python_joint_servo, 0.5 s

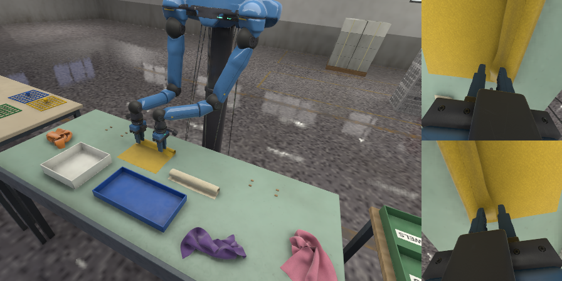R joints 8 -2 96 0 -94 -98, 424 -265 55, 0 0 -100, 100 0 0, 24. L joints -42 18 71 0 -89 -48, 424 -99 57, 0 0 -100, -100 1 0, 24. Torso joints 790. Base. Camera 1198 520 824, -75 -31 -58, -42 90 8
right.servo_j([0.142, -0.029, 1.681, 0.000, -1.647, -1.712])
right.gripper.move(0.024)
left.servo_j([-0.741, 0.322, 1.236, -0.001, -1.562, -0.837])
left.gripper.move(0.024)
torso.move(0.790)
base.move(0.000, 0.000, 0.000)

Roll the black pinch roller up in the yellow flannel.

right.servo_j([0.142, -0.016, 1.705, 0.000, -1.684, -1.712])
right.gripper.move(0.028)
left.servo_j([-0.734, 0.331, 1.263, -0.001, -1.597, -0.843])
left.gripper.move(0.028)
